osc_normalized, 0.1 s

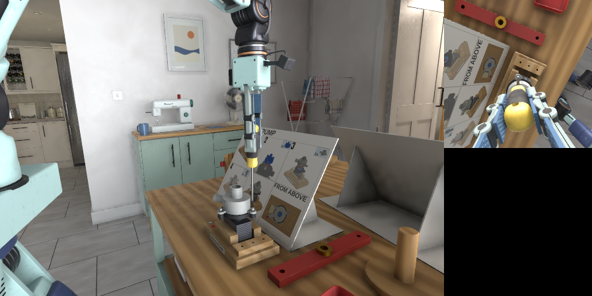R 561 33 273, -1 0 -100, -62 -78 0, 30. Base. Camera 362 -501 374, 22 95 -20, 97 -23 -4

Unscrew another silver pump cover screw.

[-0.006, -0.004, 0.001, -0.005, 0.001, -0.352, 0.69, 0.000, 0.000, 0.000]
